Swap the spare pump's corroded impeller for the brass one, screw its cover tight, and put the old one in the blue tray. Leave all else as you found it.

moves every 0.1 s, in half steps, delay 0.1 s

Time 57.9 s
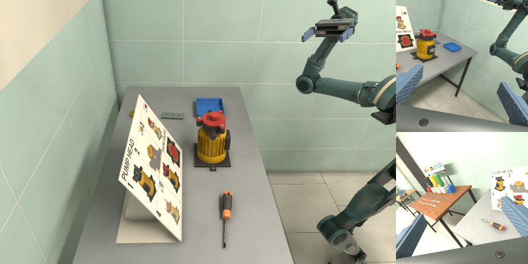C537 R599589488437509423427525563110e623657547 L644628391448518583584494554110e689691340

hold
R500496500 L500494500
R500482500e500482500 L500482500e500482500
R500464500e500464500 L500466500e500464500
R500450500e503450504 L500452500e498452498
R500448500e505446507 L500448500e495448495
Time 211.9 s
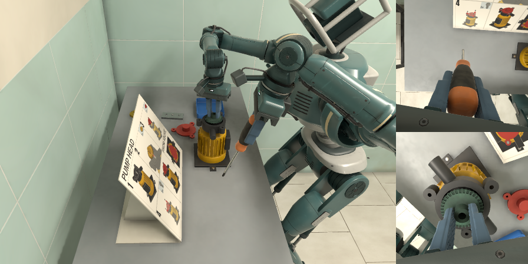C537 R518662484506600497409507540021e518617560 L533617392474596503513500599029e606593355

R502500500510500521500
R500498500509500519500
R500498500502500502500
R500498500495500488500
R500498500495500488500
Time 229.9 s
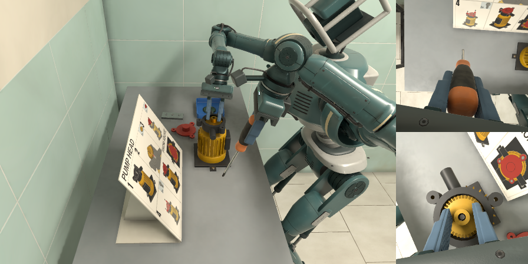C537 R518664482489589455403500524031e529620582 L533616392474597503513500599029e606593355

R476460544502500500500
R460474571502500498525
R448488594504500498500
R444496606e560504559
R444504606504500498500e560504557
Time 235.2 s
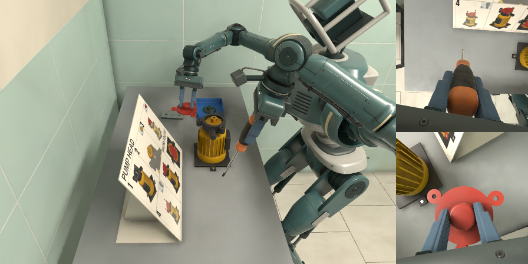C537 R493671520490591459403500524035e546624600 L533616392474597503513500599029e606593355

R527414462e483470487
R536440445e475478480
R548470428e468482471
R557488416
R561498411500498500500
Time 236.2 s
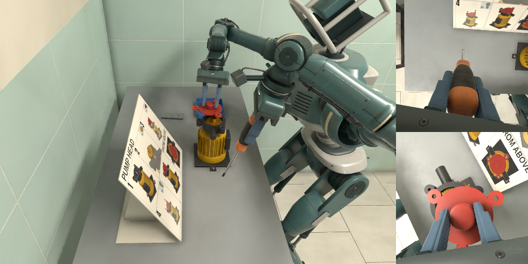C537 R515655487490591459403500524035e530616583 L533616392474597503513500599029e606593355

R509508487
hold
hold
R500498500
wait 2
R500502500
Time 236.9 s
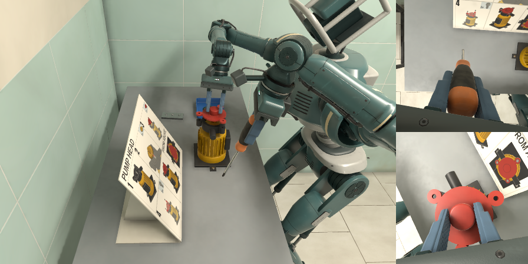C537 R518657482490591459403500524035e527616579 L533616392474597503513500599029e606593355

R500508500
R500514498500502500500
R500516498
R502518500
R502518502
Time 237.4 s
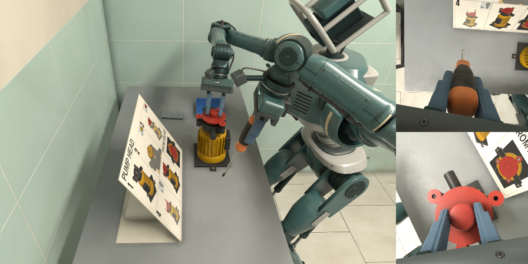C537 R518660482490591459403500524035e527618579 L533616392474597503513500599029e606593355

R500514502
R500508500
hold
hold
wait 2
R498502500500500500517
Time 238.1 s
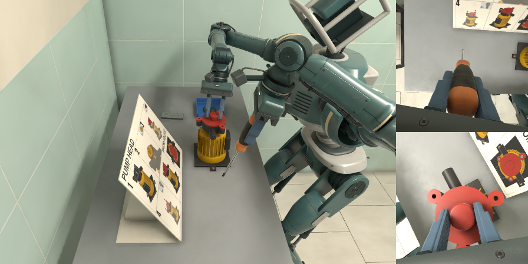C537 R518663482490591459403500524035e527619580 L533616392474596503513500599029e606593355

hold
hold
hold
R502498500
R502490500e500488496
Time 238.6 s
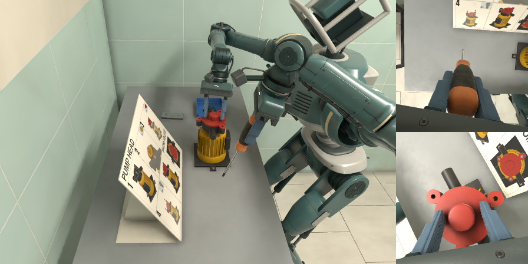C537 R518663482490591459403500524052e527619580 L533616392474596503513500599029e606593355

R500478500e502482502
R495464510500502500500
R488458523500504502500
R476466552500508500500
R464480581500512500472
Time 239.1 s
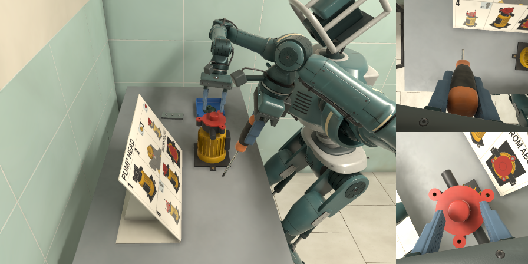C537 R516656485488591459404500526052e529615581 L533616392474596503513500599029e606593355

R452492603500516500500
R449502612500518500500
R449520608500518500500
R452540601502518500500
R457562591502518500500
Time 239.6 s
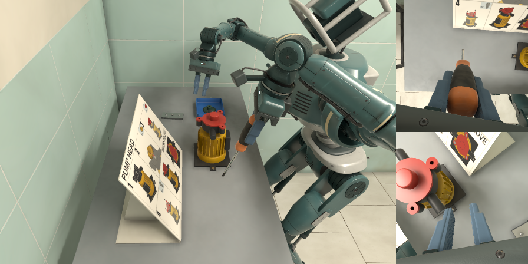C537 R502658515482591462409500542024e548621601 L533616392474596503513500599029e606593355

R459578583500520500500
R462588579500520500500
R462588577500518500500
R462588577500518500500
R462588577500518500500
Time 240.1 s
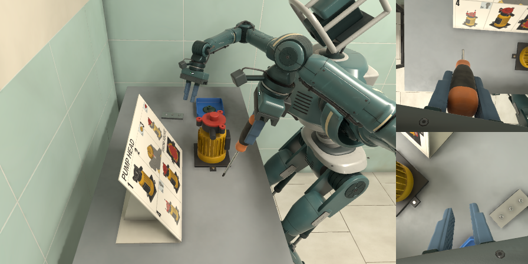C537 R492680537476591465418500557024e560626608 L533616392474596503513500599029e606593355

R464586575500518500500
R464580571502516502500
R474562556502512502500
R483540537500508500500
R493518517500506500500
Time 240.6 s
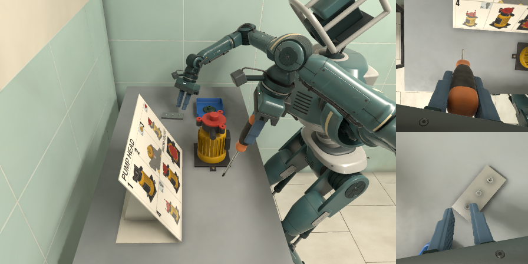C537 R485699553472591468425500566024e562628609 L533616392474596503513500599029e606593355

hold
hold
hold
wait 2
R498500498
hold
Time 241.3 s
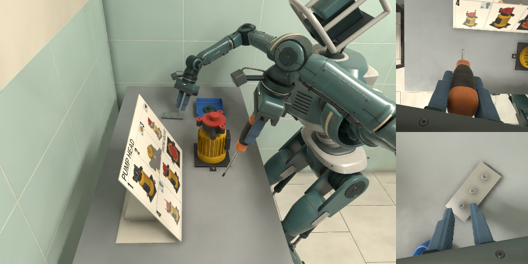C537 R484699554471591469426500567024e562628609 L533616392474596503513500599029e606593355

hold
hold
R498504496
R495510490e484496495
R491520487
R487522487
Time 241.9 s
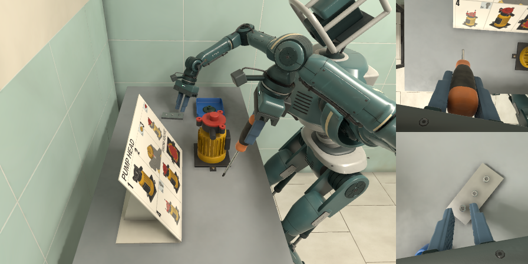C537 R484701552471591469426500567024e560628608 L533616392474596503513500599029e606593355

R493524491
R496518496500500500476
hold
hold
R500500500
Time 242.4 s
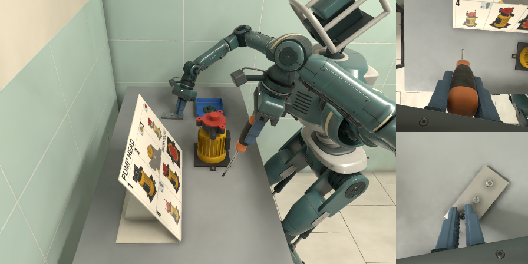C537 R482705551471591469426500567009e557629607 L533616392474596503513500599029e606593355

hold
R500496500
R500492500
R500484500
R502476498500498500500
R507460487500496500500
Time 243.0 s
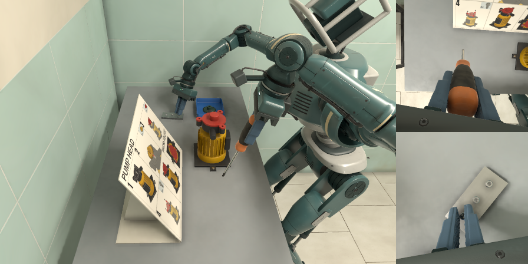C537 R482703551471591469426500567009e558629607 L533616392474597503513500599029e606593355

R516444473500494500500
R526426452500490500500
R537412433500484500500
R542406421500482498500
R545404417500482498500
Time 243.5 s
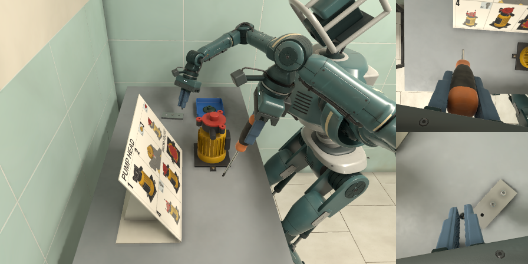C537 R487687541473591467421499562009e559626608 L533616392474597503513500599029e606593355

R545402417500482500500
R544404419500482500500
R547410415500480500500e454472470
R551422412500480498500e449470466
R558446406500482498500e445474460
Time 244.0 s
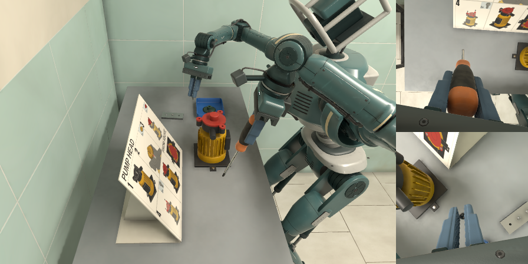C537 R499662519479591463412499548009e550621603 L533616392474597503513500599029e606593355

R564472399498482500500e442476449
R568490395498482500500
R573500393500482500500
R570508397500484500500
R561512407498486500500
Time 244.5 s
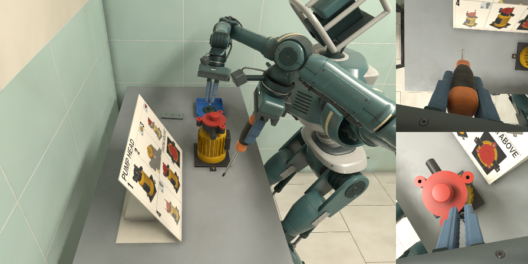C537 R516654492486591461405499533009e533615587 L533616392474597503513500599029e606593355

R545514433498488500500e463492437
R527512460e479492460
R512506481
hold
R500500500500498498500
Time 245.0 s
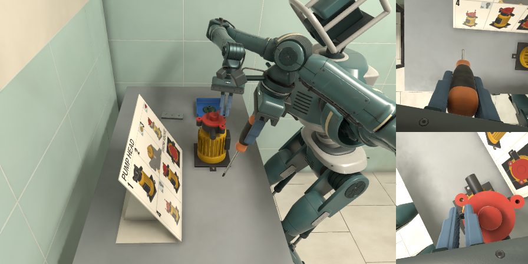C537 R527657476489591459403499525009e524613573 L533616392474597503513500599029e606593355

hold
R500500502500500500500
R500500502
R500500500
R496502494
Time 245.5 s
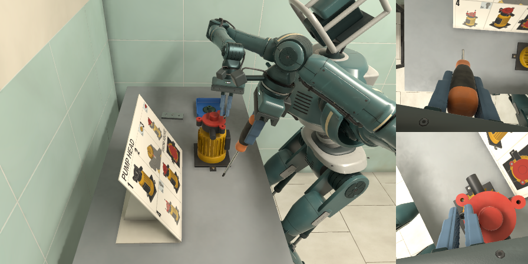C537 R527657476490591459403500524009e524613573 L533616392474596503513500599029e606593355

R495504486
R494508477
R494512473
R494514479
R497516488
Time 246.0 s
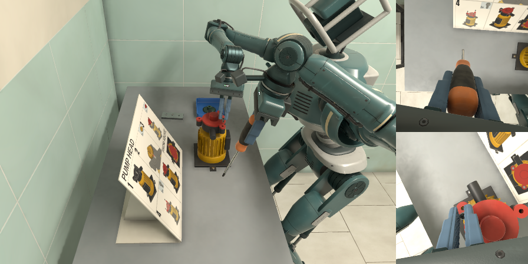C537 R526659471490591459403500524009e521614568 L533616392474596503513500599029e606593355

R498516494
R500516498
R500512500
R500508500
R498504500
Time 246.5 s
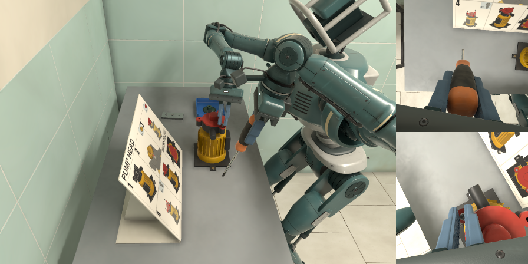C537 R525662470490591459403500524009e521616567 L533616392474596503513500599029e606593355

hold
hold
R498504502500500500515
hold
hold
hold
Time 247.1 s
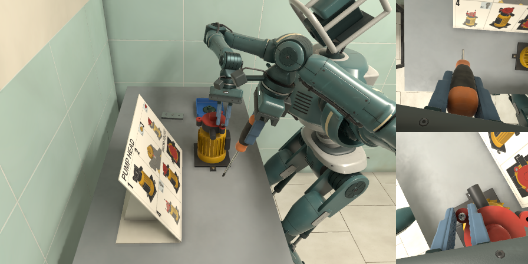C537 R525663470490591459403500524023e521616568 L533617392474597503513500599029e606593355

R500494500
R500486500
R495474508500502500500
R488462523500504500500
R474462548500508500500
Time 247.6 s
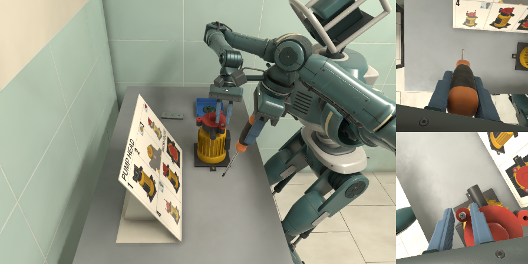C537 R524659472490591459403500525024e522614570 L533616392474596503513500599029e606593355

R456472577500510500500
R444484598500514500500e555506589
R437494609500516500500e565510591
R435500613500516500500
R435506613500516500500
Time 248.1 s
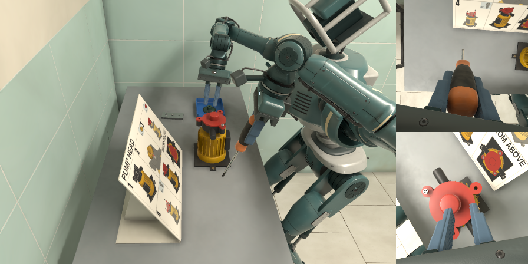C537 R513654492485591460406500535024e533615587 L533616392474597503513500599029e606593355

R437520607502516500500
R442540598502516500500
R449562590500516500500
R451576582500516502500
R452584580500516502500
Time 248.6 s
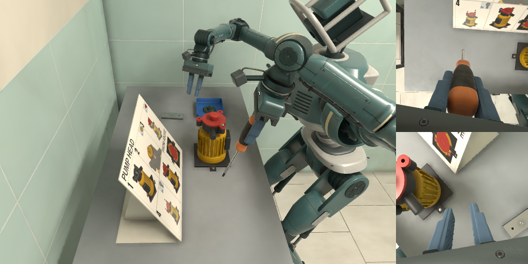C537 R496664522479591463413500549024e552623604 L533616392474596503513500599029e606593355

R454586579500516500500
R454586579500516500500
R454586579500516500500
R454582577500516500500
R456578573502516500500
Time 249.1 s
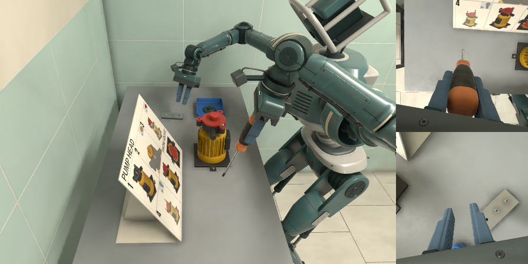C537 R485685541475591466420500560024e557627607 L533616392474596503513500599029e606593355

R465562557502512502500
R479540536500508502500
R488520519
R496508506500502500500
hold
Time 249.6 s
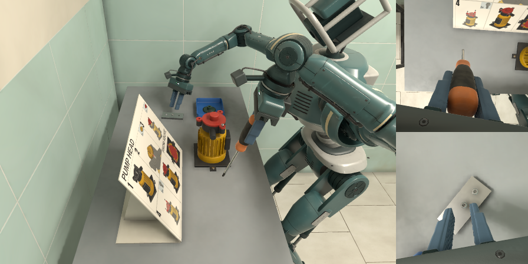C537 R477699554471591469426500567024e556629606 L533616392474596503513500599029e606593355

hold
hold
R496504496e492494497
R493510491
R489518487
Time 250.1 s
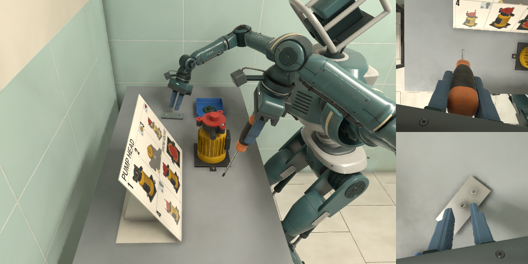C537 R477699554471591469426500567024e556629606 L533616392474597503513500599029e606593355

R489526489
R491524491
R494520496
R498512498
R500506500500500500476
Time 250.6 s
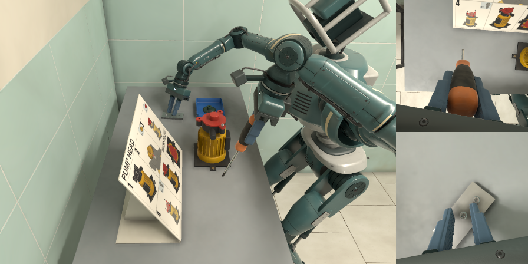C537 R474705552471591469426500567024e552631604 L533616392474596503513500599029e606593355

hold
hold
hold
hold
hold
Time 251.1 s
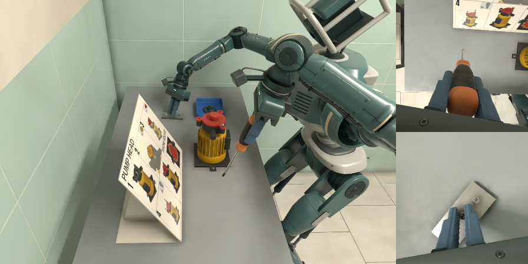C537 R474705551471591469426500567009e552631604 L533616392474596503513500599029e606593355

hold
R500496500
R500492500
R500484500
R502474498
R509460487500496500500
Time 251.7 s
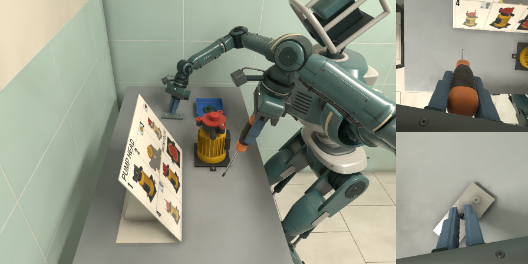C537 R475702551471591469426500567009e553630604 L533616392474597503513500599029e606593355

R518446473500492500500
R532430452500488500500
R544416431500482500500
R552410420502478498500
R555406418500478498500
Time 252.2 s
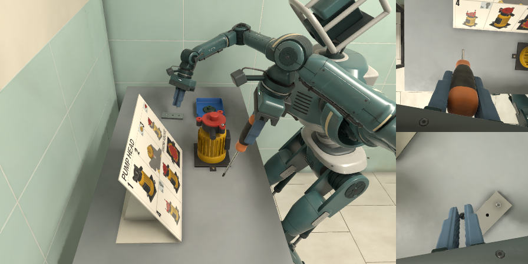C537 R482685539474591466419499559009e554627605 L533616392474597503513500599029e606593355

R555406418500478500500
R553408418500478500500e471474482
R553412416500478498500e462468473
R551418410500478498500
R548440401500480500500
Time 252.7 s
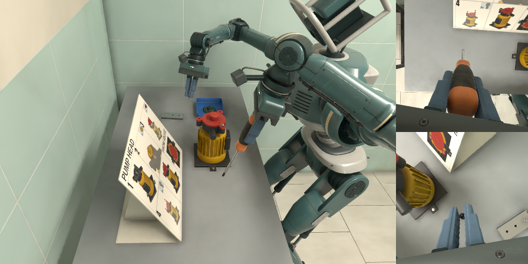C537 R496661517482591462409499542009e548621601 L533617392474597503513500599029e606593355

R541464391498480500500
R535490390498480500500
R526506402500482498500
R517512431500488500500
R509510463498494500500
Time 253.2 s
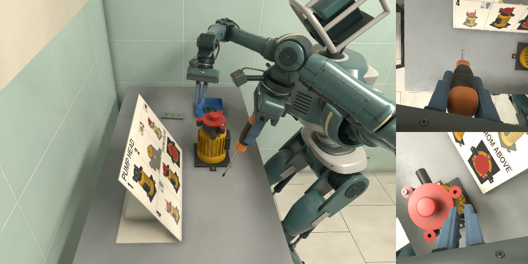C537 R506656489489591460403500525009e530616583 L533617392474597503513500599029e606593355

R505506486
hold
hold
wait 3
R498500500
hold
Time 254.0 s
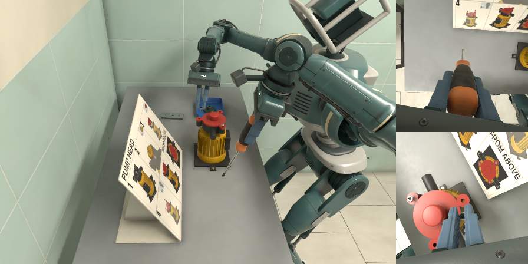C537 R506656487490591459403500524009e529617582 L533616392474596503513500599029e606593355

hold
hold
R498504494
R497506488
R494512479
R492516475
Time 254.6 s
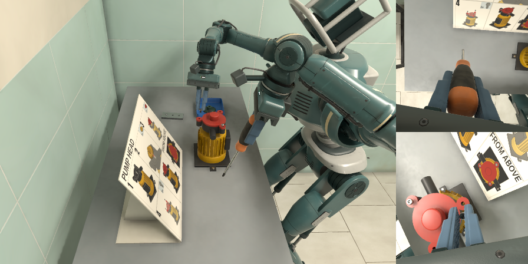C537 R505658485490591459403500524009e527617580 L533616392474596503513500599029e606593355

R494518479e489500483
R497518488e495498492
R498516494
R500518498
R500512500
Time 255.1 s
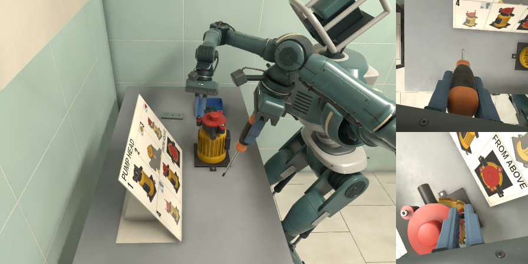C537 R504663481490591459403500524010e526618577 L533616392474596503513500599029e606593355

R500508502
hold
hold
R500506502502500500514
hold
hold
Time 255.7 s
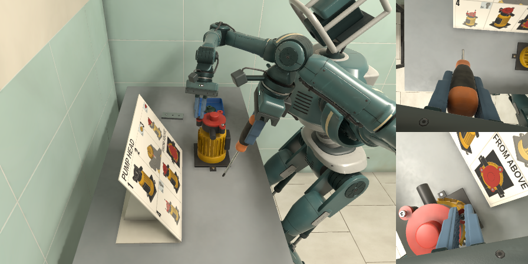C537 R504663482490591459403500524015e526618577 L533617392474596503513500599029e606593355

R500500500
R500494500
R500486500
R499472510500502500500
R496460528500504500500
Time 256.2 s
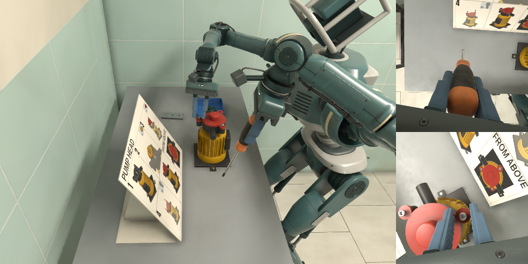C537 R504662482490591460403500524023e526617578 L533616392474597503513500599029e606593355

R489458557500508500500
R483470589500512500500
R477488609500516500500
R473506616500518500500
R465528610500518500500
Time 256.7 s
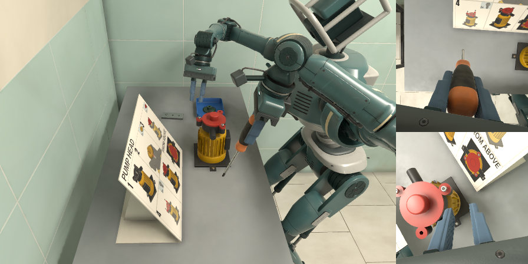C537 R500654502485591461406500535023e539618594 L533616392474596503513500599029e606593355

R456552597500518500500
R449568586500518500500
R448578580500518500500
R446580578500518500500e527514520
R446582578502518500500e519510514
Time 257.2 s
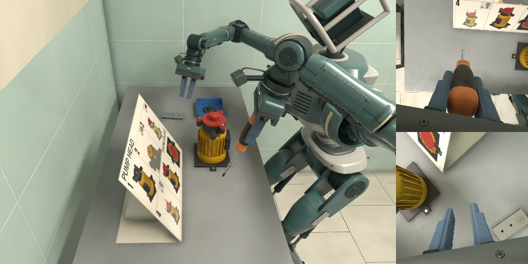C537 R488670527479591463413500549023e551624603 L533616392474596503513500599029e606593355

R446580578500518500500
R446582578500518500500
R448578576500518502500
R452574570500518502500
R462560555500514500500
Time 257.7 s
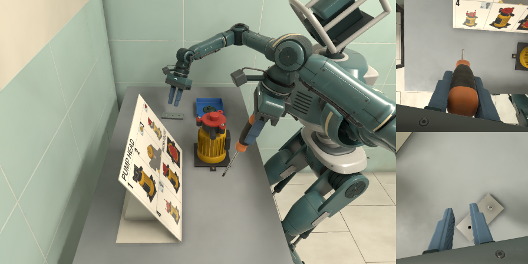C537 R475690546474591467421500561023e552627604 L533616392474596503513500599029e606593355

R473538536500508500500
R487518517502504502500
R496506506
hold
hold
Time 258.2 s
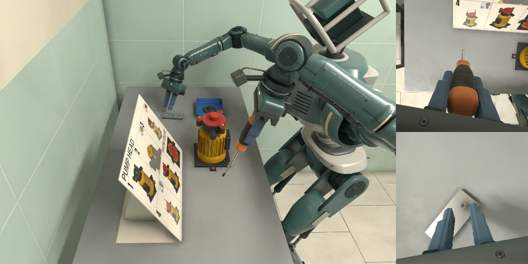C537 R469699555471591469426499567023e551630603 L533616392474596503513500599029e606593355

R496504496
R492512493
R489520489498500498500
R487526487
R491524489
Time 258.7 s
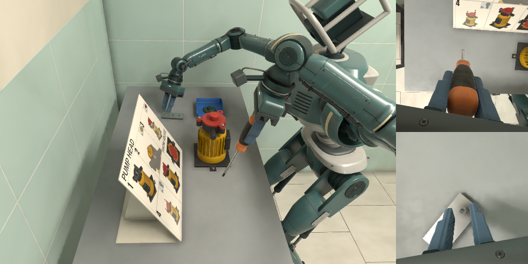C537 R467703553472591469426500567023e548631601 L533616392474596503513500599029e606593355

R496520496500500500477
hold
R500504500
hold
hold
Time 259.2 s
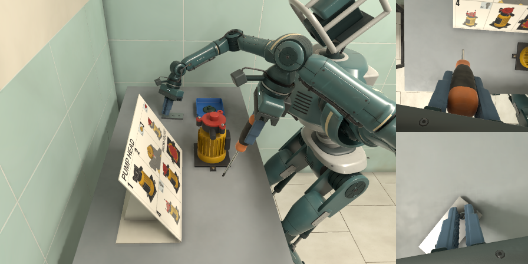C537 R467706552472591469426500567009e547632600 L533616392474596503513500599029e606593355

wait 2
R500498500
R500492500
R500484500
R502474498
R509460489500498500500
R520446473500494500500
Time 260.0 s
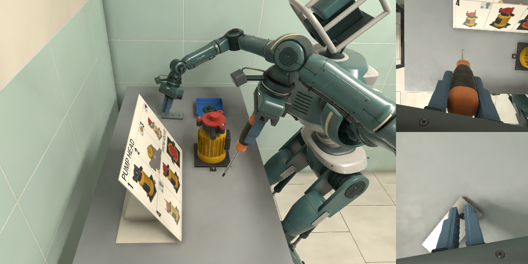C537 R467702552472591469426500567009e548631601 L533616392474597503513500599029e606593355

R536432453500488500500
R549420434502484500500
R558414424502482500500e504474504
R560412420500480500500e498472502
R563414419498480498500
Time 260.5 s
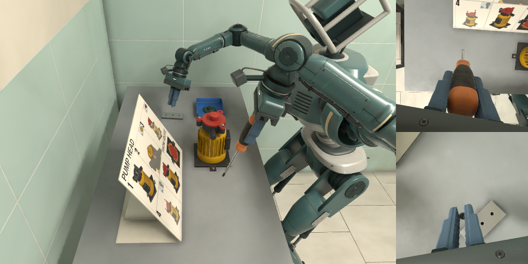C537 R478682536475591466418499557009e550625603 L533616392474596503513500599029e606593355

R563414417500480498500
R563412419500480498500
R564414421500480500500
R574432426500480500500
R588452433500480500500
